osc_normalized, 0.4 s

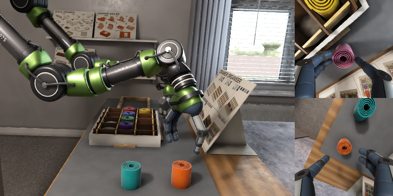R 718 -343 137, 0 0 -100, -60 80 0, 72, tips 0 -45 145, 12 44 147, -12 44 147. L 728 119 70, 0 0 -100, 70 72 0, 54, tips 0 36 145, 12 -36 147, -12 -36 147. Base. Camera 607 -985 415, 1 97 -24, 100 0 4

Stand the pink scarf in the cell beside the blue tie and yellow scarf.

[0.000, 0.000, 0.000, 0.000, 0.000, 0.000, -0.14, 0.000, 0.000, 0.000, 0.000, 0.000, 0.000, 0.000, 0.000, 0.000, 0.000, 0.000, 0.051, 0.000, 0.000, 0.000, 0.44, 0.000, -0.041, -0.005, 0.000, 0.029, -0.005, 0.000, 0.031, -0.005, 0.000, 0.000, 0.000]
